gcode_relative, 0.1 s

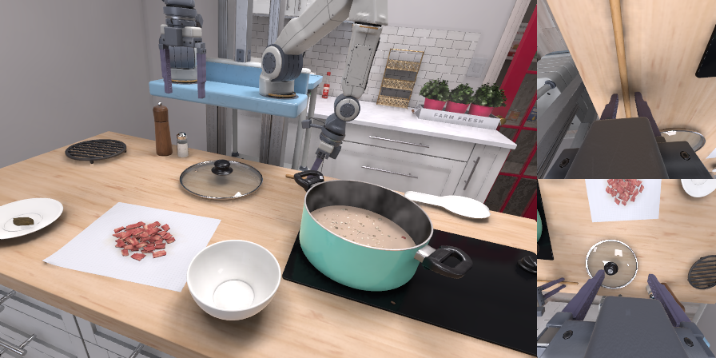R 608 38 1179, 0 0 -100, 0 -100 0, 80. L 420 348 924, 0 -28 -96, 100 0 0, 30. Camera 1221 440 1321, -85 -24 -46, -31 95 8

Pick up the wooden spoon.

T2 G91 G1 X-0.1 Y-0.4 Z0.2 A0.0 B0.0 C0.0 S21.0
